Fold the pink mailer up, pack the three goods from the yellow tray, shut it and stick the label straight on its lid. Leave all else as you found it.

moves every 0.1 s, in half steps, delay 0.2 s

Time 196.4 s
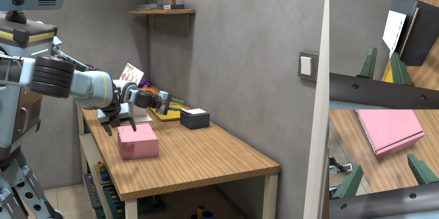C515 R456608571517581557598483496084e427536470 L521613691589526536476596490028e405577700

hold
hold
L506500499
L511500500
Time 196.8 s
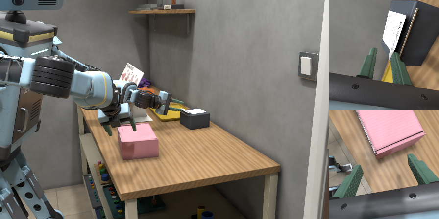C515 R456608571517581557598483496084e427536470 L521613690589526536476596490028e405577700

L514500498
L515500495
L516500491
L515498485
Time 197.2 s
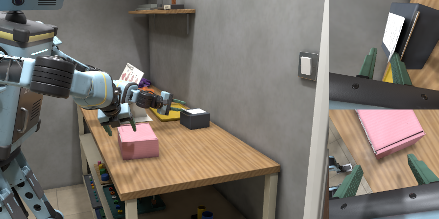C515 R456608571517581557598483496084e427536470 L523613690589526536476596490028e406577699

L515498478
L513500475
L507502482
L502500495502500499500
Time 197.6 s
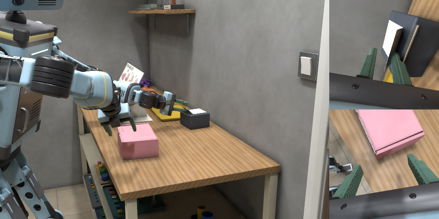C515 R456608571517581557598483496084e427536470 L526613687589526536476596490028e409578695

hold
hold
hold
L500504500
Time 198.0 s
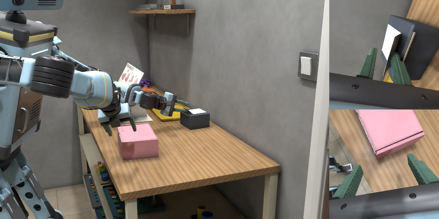C515 R456608571517581557598483496084e427536470 L527613685589526537476597490028e410579694

L499508498500500500491
L499510498
L500510500500500500485
L500508500
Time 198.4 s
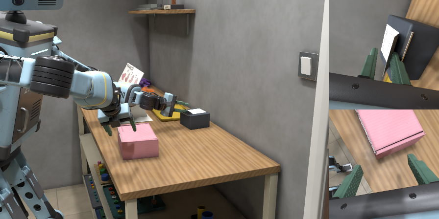C515 R456608571517581557598483496084e427536470 L527614685589526537476597491019e410579694

L500508500
hold
L503506501
L504504500498500501491
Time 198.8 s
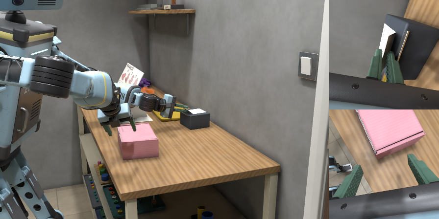C515 R456608571517581557598483496084e427536470 L527615685589525537476597491009e410580693

hold
hold
hold
hold
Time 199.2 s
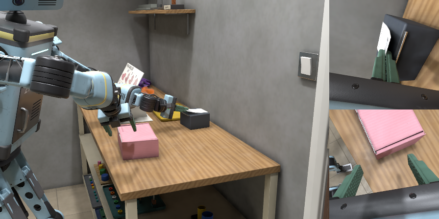C515 R456608571517581557598483496084e427536470 L527616685589526537476597490000e410580693

hold
L501496502
L505484502499500503500
L511470506497500508500
L519454509496500515500
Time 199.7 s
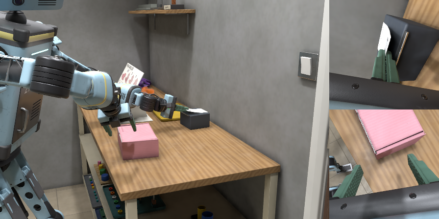C515 R456608571517581557598483496084e427536470 L527615685589526536476596490000e410580693

L524444509493500518500e525450513
L523438508493500518500
L517434508493500514500
L503432501495500509500
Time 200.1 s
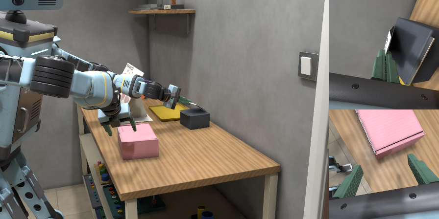C515 R456608571517581557598483496084e427536470 L531607686587535535467594487000e413573695

L489432496
L489456496
hold
hold
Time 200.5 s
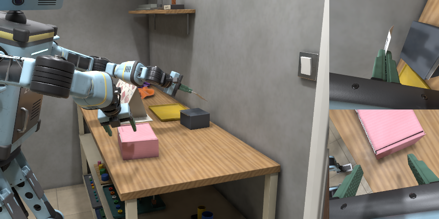C515 R456608571517581557598483496084e427536470 L531591686584542534461591484000e415565698

hold
hold
hold
L465506460503502497500
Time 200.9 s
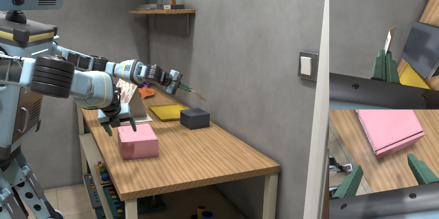C515 R456608571517581557598483496084e427536470 L531591686584542534461591484000e415564699

L433514422503506492500
L417518405502506490500
R499498503498504501490 L417514405502506490500e476526506
R506492519495524509500 L420516406502506490500e484526498
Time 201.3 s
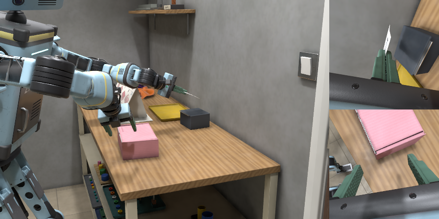C515 R456608571517581557598483496084e427536470 L522592676586539533464592486000e412567700

R511486536492546517479 L422516410504506489500e487530490
R516482547489556520500 L421518408502506490500
R518482547487560521469 L418518407502506490500
R520484546488560523500 L417518403502506490500
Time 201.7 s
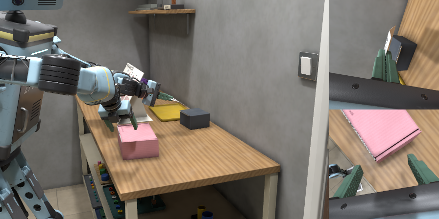C515 R457606574520584551597489479084e430536475 L507595658590533530469594489000e408573700

R524484544488560523484e532482589 L418516402504506489500
R529486542488560523500 L419516404504508489500
R533488540487560521490 L417516405502508490500e500546450
R535492535487560521500 L420514406502506490500e501546441
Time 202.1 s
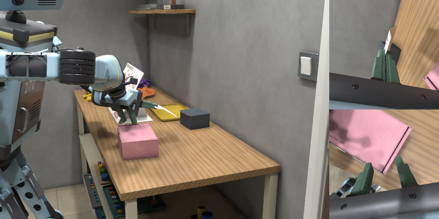C515 R463602585524593529577500436042e438533493 L487599635594525525476597493000e406583693

R540494531487560521490 L419514404502506490500e497548434
R545498524488560523500 L417516405502506490500e493550429
R546502519487556521500 L422514410502506490500e474558426
R529504511493538514500 L450510441e469546448
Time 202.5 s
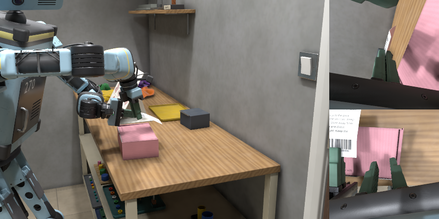C515 R471601593517598510540502409022e441532512 L469603615596518521483598496000e406593681

L482504477501502497500
hold
hold
hold
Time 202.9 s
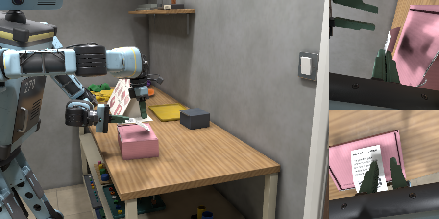C515 R476601595510600502519500402022e441533524 L461604605597514519486599497000e401602670

hold
hold
hold
hold
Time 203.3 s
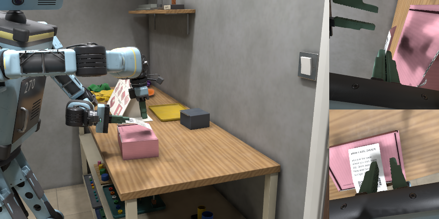C515 R476601595510599502519500402022e441533524 L461605605597514519486599497000e401602671

hold
hold
R506516534 L498524501500496500500
R511534565 L497546499500494500500
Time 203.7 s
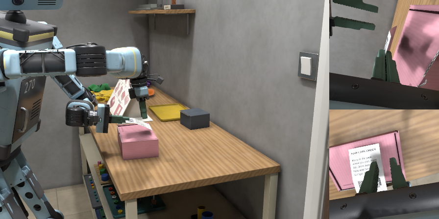C515 R476601595510599503519500402022e441533523 L461605605597514519486599497000e402602671

R506558565498498501500 L494546501
R504570544 L492532501500498500500
R501568522 L492526497
R499550507 L494520496
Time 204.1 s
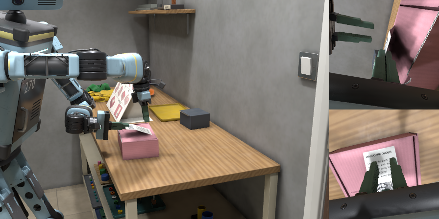C515 R478608605510599502520500402022e439539535 L460612605597514521487599497000e399604669

R500526500 L497510499
hold
hold
hold
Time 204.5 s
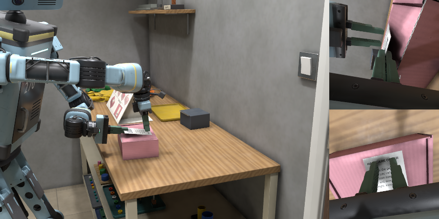C515 R478619607510599502520500402022e437546540 L459616605597514522486599497000e397605668

hold
R500506500
R500514500
R500520500
R500520500e498504505 L500500500500500500510
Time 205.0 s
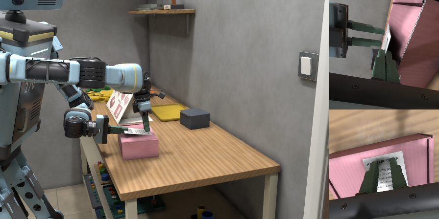C515 R478620607510599502520500402022e437546540 L459616605597514522486599497000e397605668

R500514500 L500498500
L500498500500500500510
L500494500
L493494499500500500503
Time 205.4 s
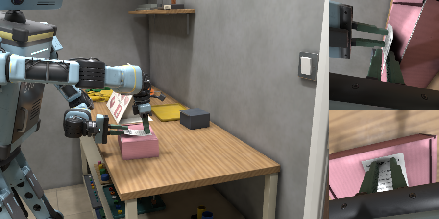C515 R478622607510599502520500402022e437546541 L459616605597514522486599497015e397605669

L476494495e477514497
L454496489499500503492e448528490
L435508487498502512500e425534489
L434522487496504521490e430528493
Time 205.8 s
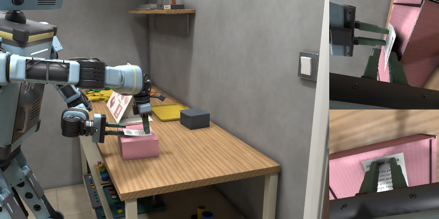C515 R478622607510599502520500402022e437547541 L455615604597514522486599497016e395606668

L462542493493504529500
R497512499 L497554499492502532500
R481512495 L521544504494500527500
R462512493 L527524506497500519500
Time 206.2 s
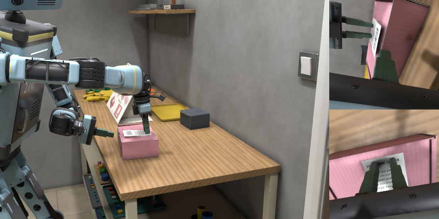C515 R478622607510599502520500402022e437547541 L444620602594528519472596494000e382611667

R447514488 L517508504
R440514487 L508502503
R438514488
R438514488e504496479
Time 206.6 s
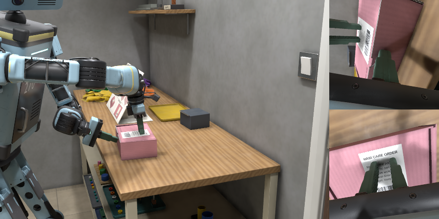C515 R472622606511599503519500402022e438546536 L448626602589542518459591492000e383611667

R440514487e505494481
R445514489
R460514493
R479510496499498503508
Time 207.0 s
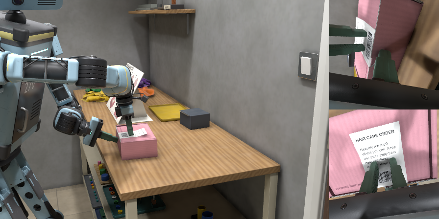C515 R459622604512599503519500402022e440544530 L448626603589542518459591492000e383611667

R493494499
R506476504499498503512
R546462511
R576466515499500503509
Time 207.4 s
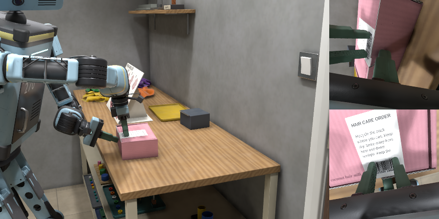C515 R456621603511599503520500402037e440543529 L449626603589542518459591492000e383611667

R595480518
R593494519e486508554
R558500512e489504540
hold
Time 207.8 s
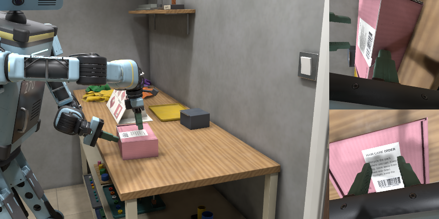C515 R473615606509600502520500402049e439542534 L449626603589542518459591492000e383611667

hold
hold
hold
hold
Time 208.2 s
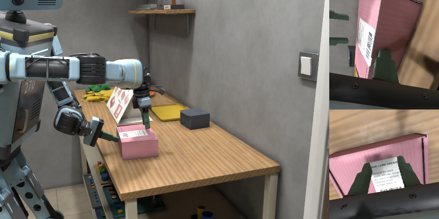C515 R477615607510600502520500402049e438543540 L449626603589542518459591492000e383611667

hold
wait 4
R490520502498500510500
R479540502496498521500
R479542502496498517500
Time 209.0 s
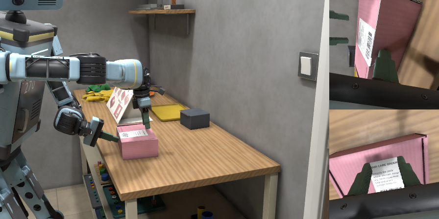C515 R477615607509600502520500402049e438543539 L449626603589542518459591492000e383611667

R491530500
R497516499
R497512499500500500503
R497512499499500503503
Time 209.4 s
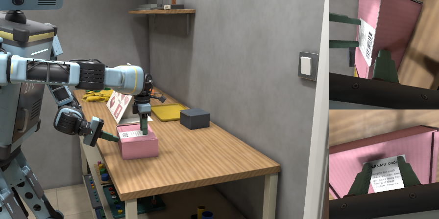C515 R474622608500600500521500402048e436548544 L449626603589542518459591492000e383611667

hold
hold
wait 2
R504512500
R510512502
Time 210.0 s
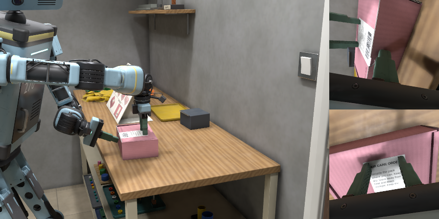C515 R474622608500600500521500402051e436548544 L448626603589542518459591492000e383611667

R516512502
R519512503
hold
hold
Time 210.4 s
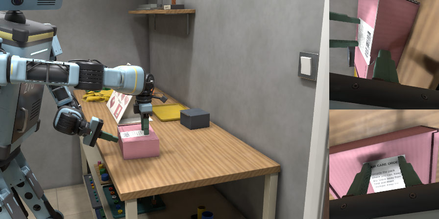C515 R476622608500600500521500402051e435549546 L448626603589542518459591492000e383611667

hold
R502498499
R496488500
R475486498
R459494492e515484459
